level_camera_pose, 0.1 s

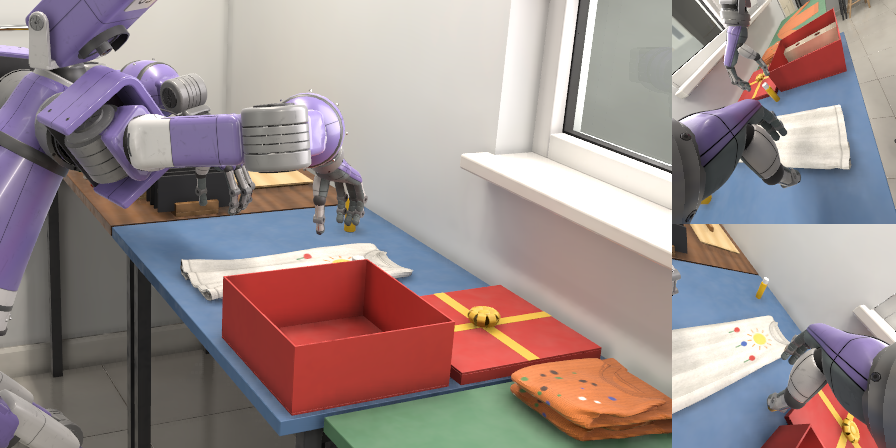R 27 602 1824, 0 100 0, 53 0 85, 60, tips 15 9 124, 21 84 125, 4 84 125, -12 85 122. L -190 621 1954, 0 100 0, -84 0 55, 60, tips 15 -9 124, 21 -84 125, 4 -84 125, -13 -85 122. Base. Camera 753, 2 32 95, 100 -6 0
R507651706500600500553500585060t500500500i500500500m500500500r500500500 L452655738500600500416500555060t500500500i500500500m500500500r500500500 B500500500

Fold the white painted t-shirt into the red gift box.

R505653709500600500557500582060 L458657743500600500409500541060
